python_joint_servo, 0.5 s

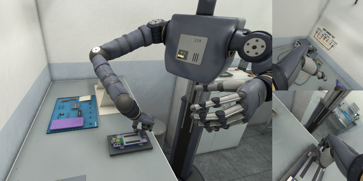R joints 68 26 -103 97 -75 73 81, 331 -62 36, 0 0 -100, -96 28 0, 0, tips 18 34 107, 19 54 108, 6 44 66, -10 42 59, -21 41 54. L joints 4 45 13 139 59 -58 83, 471 201 385, 35 -88 -32, -93 -37 -1, 96, tips 15 12 123, 21 -106 124, 4 -106 125, -13 -107 122, -28 -104 102. Torso joints 809. Base. Camera 805 311 555, -67 -60 -45, -69 73 5
right.servo_j([1.183, 0.462, -1.792, 1.689, -1.308, 1.279, 1.405])
right.gripper.move(0.000)
right.move_thumb(0.018, 0.034, 0.107)
right.move_index(0.019, 0.054, 0.108)
right.move_middle(0.006, 0.044, 0.066)
right.move_ring(-0.010, 0.042, 0.059)
right.move_little(-0.021, 0.041, 0.054)
left.servo_j([0.061, 0.779, 0.222, 2.432, 1.024, -1.006, 1.455])
left.gripper.move(0.096)
left.move_thumb(0.015, 0.012, 0.123)
left.move_index(0.021, -0.106, 0.124)
left.move_middle(0.004, -0.106, 0.125)
left.move_ring(-0.013, -0.107, 0.122)
left.move_little(-0.028, -0.104, 0.102)
torso.move(0.809)
base.move(0.000, 0.000, 0.000)

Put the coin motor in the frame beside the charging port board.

right.servo_j([1.173, 0.449, -1.811, 1.654, -1.301, 1.266, 1.367])
right.move_thumb(0.019, 0.039, 0.105)
right.move_index(0.019, 0.051, 0.107)
left.servo_j([0.050, 0.773, 0.221, 2.430, 1.019, -0.998, 1.446])
torso.move(0.812)
